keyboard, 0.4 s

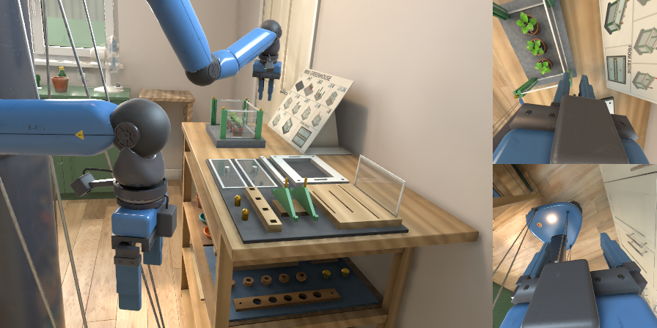R -125 348 466, 0 100 0, -5 0 -100, 94. L 85 211 1358, 3 98 21, 99 0 -16, 22. Base. Camera 393, 3 33 94, 100 -8 0

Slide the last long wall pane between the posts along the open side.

L> d28 f1 s50 i2 e16 l1
